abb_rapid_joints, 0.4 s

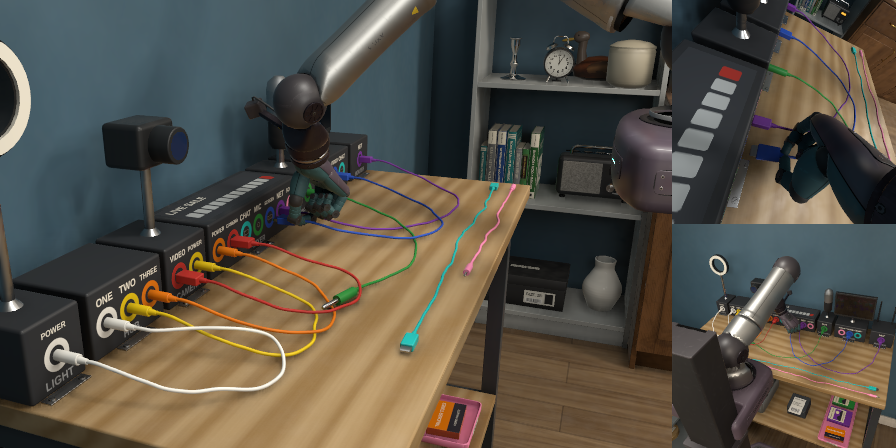R joints 12 66 36 81 109 -66 -17, 613 15 829, 24 14 -96, -25 -95 -20, 0, tips 16 38 106, 19 53 108, 7 45 62, -10 43 56, -22 42 51. Torso joints 726. Base. Camera 184 998 1196, 33 -89 -32, -94 -35 0
MoveAbsJ [12.3,66.3,36.3,81.0,108.7,-66.3,-17.4], vmax, fine, tool0;
g_MoveTo 0.0;
Set_thumb [15.9,38.4,106.0];
Set_index [19.1,52.5,107.7];
Set_middle [6.6,45.3,62.4];
Set_ring [-10.4,43.0,55.8];
Set_little [-21.9,42.2,51.1];
Set_torso [726.2];
Set_base [0.0,0.0,0.0];

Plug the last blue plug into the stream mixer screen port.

MoveAbsJ [13.5,66.7,37.2,80.1,109.9,-65.6,-18.2], vmax, fine, tool0;
g_MoveTo 0.4;
Set_thumb [19.9,54.1,97.0];
Set_index [22.2,38.5,97.8];
Set_middle [6.6,45.4,62.4];
Set_ring [-10.6,43.3,55.6];
Set_little [-21.2,41.3,50.8];
Set_base [0.2,0.0,0.0];
